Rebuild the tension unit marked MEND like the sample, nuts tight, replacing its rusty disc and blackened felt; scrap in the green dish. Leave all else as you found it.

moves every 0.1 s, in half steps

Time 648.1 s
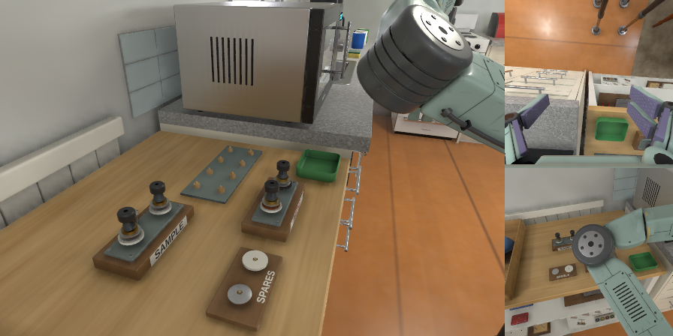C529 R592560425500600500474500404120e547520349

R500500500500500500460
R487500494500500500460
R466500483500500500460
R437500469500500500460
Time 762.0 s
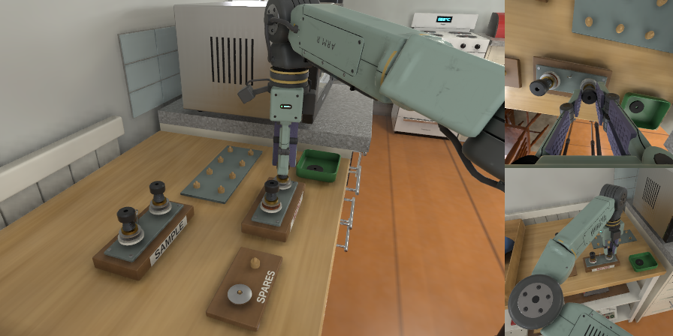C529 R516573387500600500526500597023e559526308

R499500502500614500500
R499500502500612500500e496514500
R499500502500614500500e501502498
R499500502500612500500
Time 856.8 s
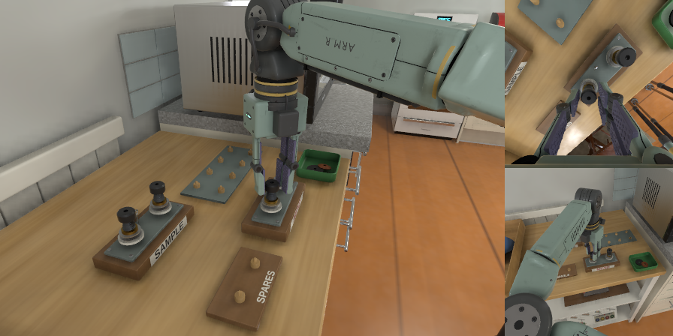C529 R510572368501600500589499545032e568521300

R501500498500384500500e503498499
R500502500500386500500e497512496
R500500500500384500500e500500500
R502500501500384500500e498504499
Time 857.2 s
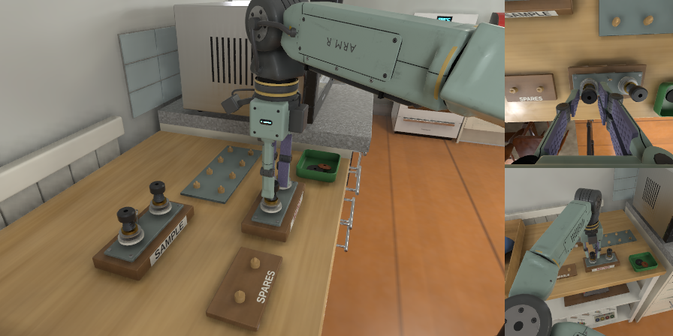C529 R510572368500600500527499596032e568522300

R500498500500384500500e500500500
R500500500500384500500e500498500
R500500500500384500500e497502501
R502500501500384500500
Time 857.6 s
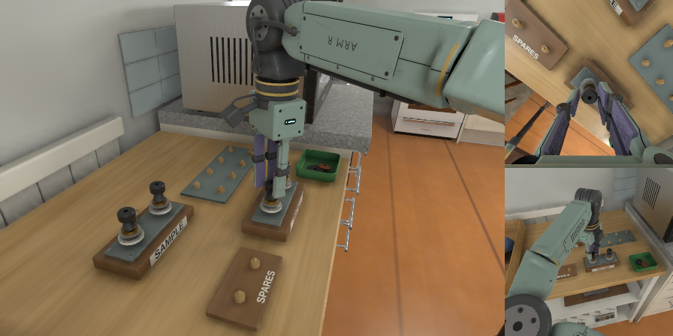C529 R510572368500600500458500591032e568522299

R501500503500384500500e497504501
R500498500500384500500e499500502
R500502500500382500500
R500500500500384500500e503490504
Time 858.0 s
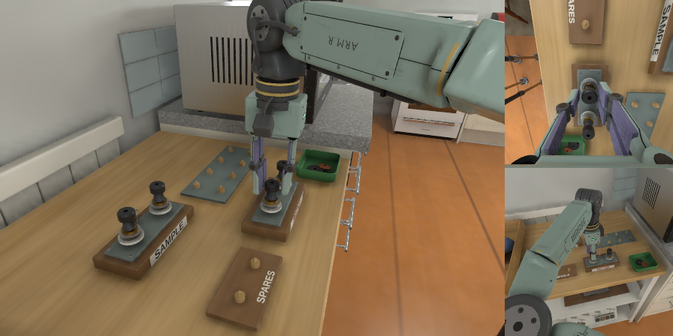C529 R510572368500600500405500531032e569520300

R500498500500392500500e499500502
R500500500500428500500
R500500500500472500500
R500500500
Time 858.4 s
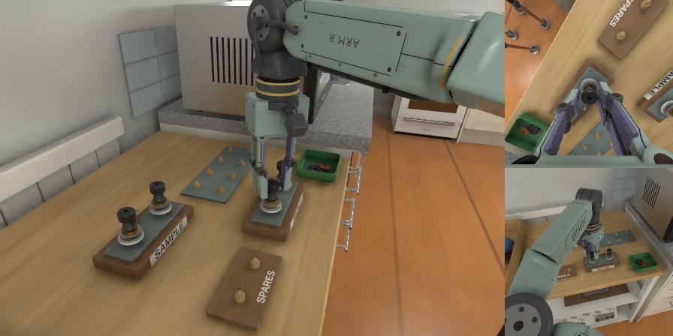C529 R510572368500600500405500470032e569520300

hold
hold
hold
R500500500500508500488
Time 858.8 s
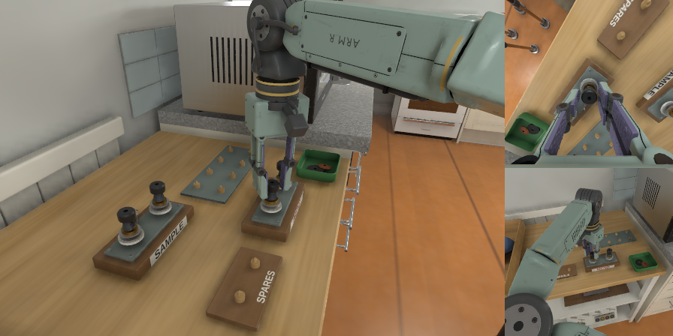C529 R510572368500600500405500470032e569520300

R500500500500522500500
R500500500500556500500
R500500500500592500500
R500500500500610500500
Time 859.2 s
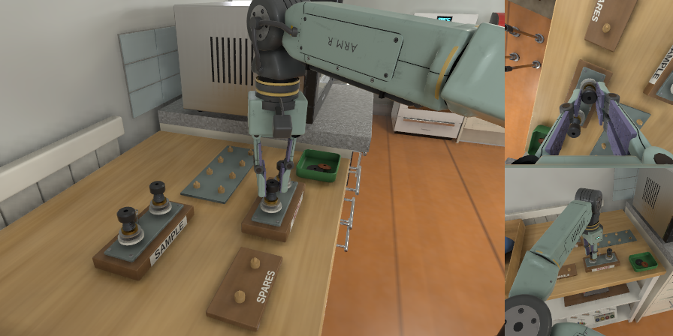C529 R510572368500600500400500497024e568523299

R500500500500612500500
R502500501500614500500e486536497
R502500501500616500500
R502500501500616500500e494514499
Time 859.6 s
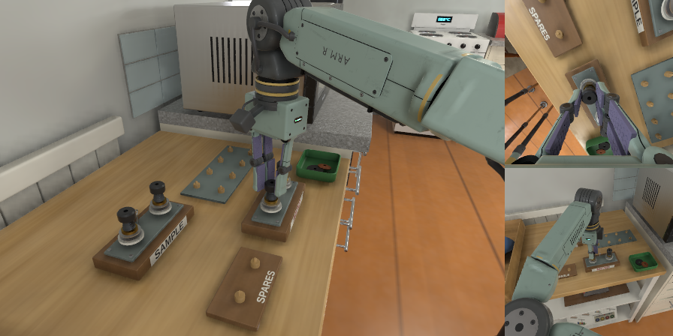C529 R510572368500600500436500577024e565530299

R502500501500614500500e499498502
R502500501500616500500
R502500501500618500500e499500502
R502500501498618499500e499498502
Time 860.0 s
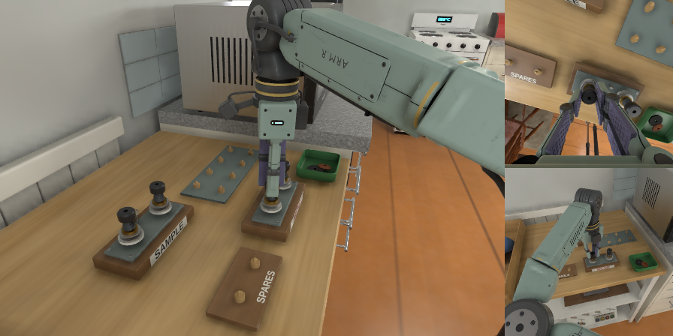C529 R509572368499600500512500599024e565530299

R502500501498614499500
R502500501499614497500e499500502
R502500501501616498500e502492501
R502500501500614500500
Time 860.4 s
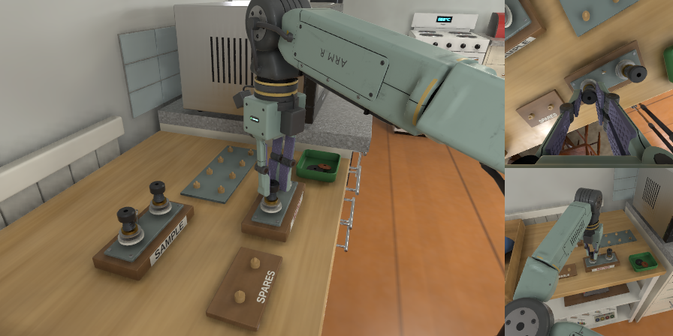C529 R509572368500600500573500568024e565530299

R502500501500616500500e502494501
R502500501500616500500
R502500501500616500500e497506501
R502500501498614499500e500498500
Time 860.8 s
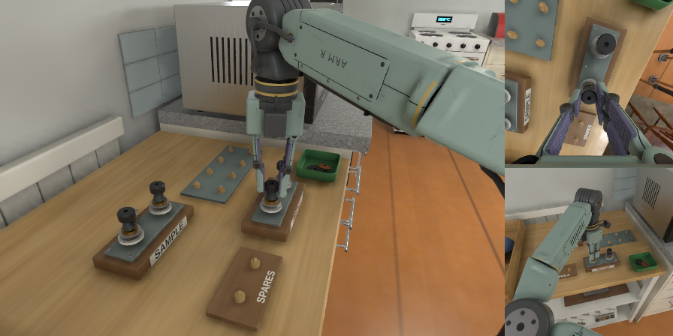C529 R509572368500600500599500484024e565531299

R503500499498616499500e502494501
R503500499500616500500
R503500499500616500500e500498500
R502500501500616500500e502492501
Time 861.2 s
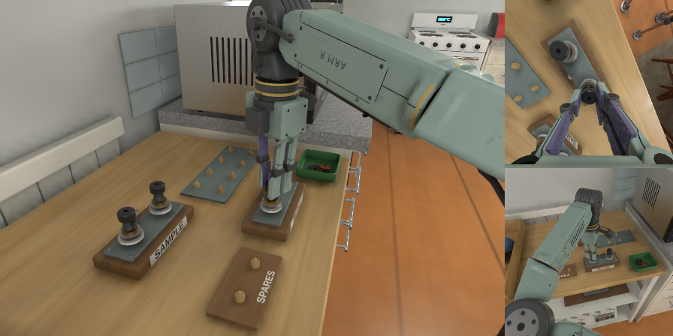C529 R510572368500600500556500417024e565531299

R502500501498618499500
R501500498498614499500e499500502
R501500498500614500500e500498500
R501500498500616500500
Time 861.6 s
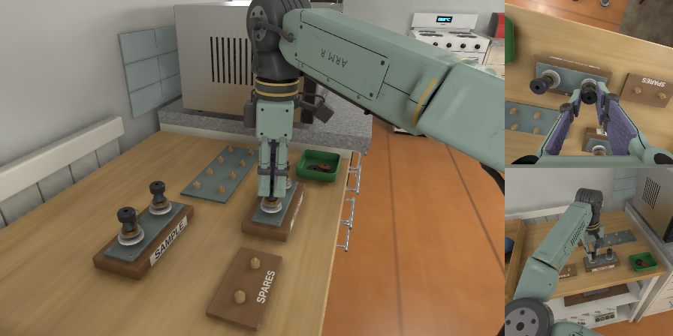C529 R510573368500600500479500402024e565530299

R500500500500610500500
R500500500500570500500
R500500500500528500500
hold
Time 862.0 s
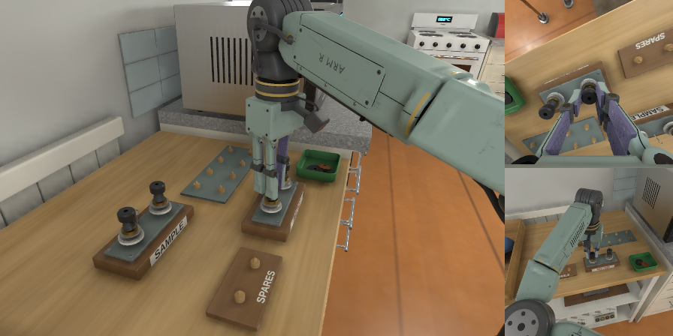C529 R510573368500600500433500426024e564534299

hold
R500500500500454500510
R500500500500410500508
R500500500500388500500
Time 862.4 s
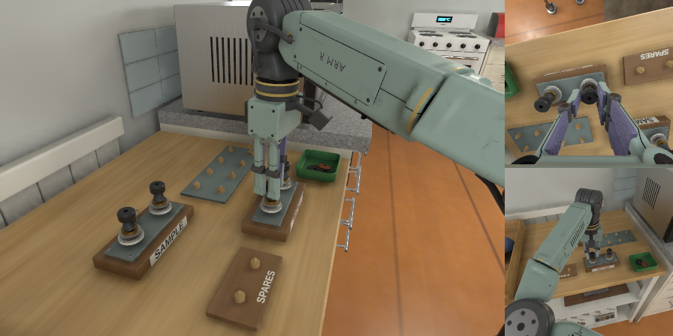C529 R510573368500600500457500410031e564532299

R500500500500386500500
R500500500500386500500e513466502
R500500500500384500500
R500498500500384500500
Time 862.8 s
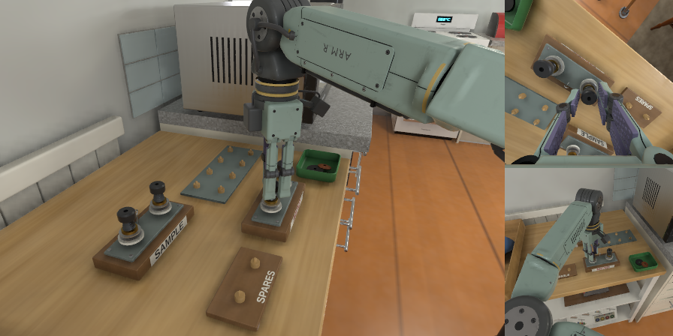C529 R510573368500600500535500406032e566525299

R498500499500386500500
R498500499500388500500e506488501
R500500500500386500500
R500500500502384501500e504492500
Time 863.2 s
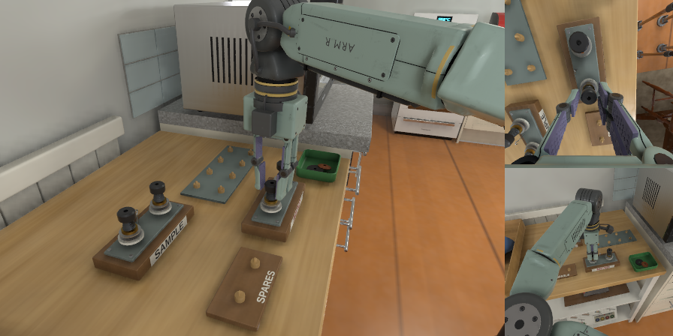C529 R510573368500600500592499461032e568521300

R501498498500384500500e501500498
R501500498500386500500
R500500500500386500500e496508498
R500500500500388500500
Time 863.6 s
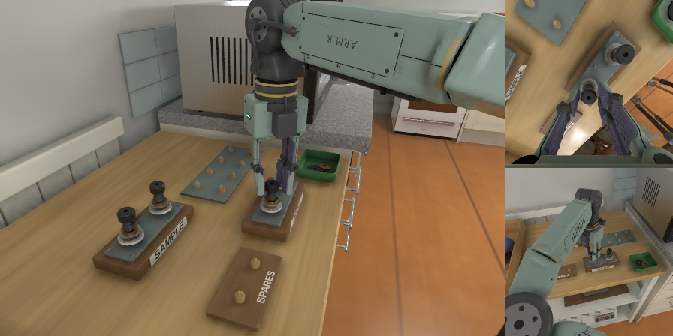C529 R510572368500600500591500540032e568521300

R500500500500388500500e498506499
R500500500500386500500e500502500
R500500500500384500500e500500500
R500500500500386500500e498502499
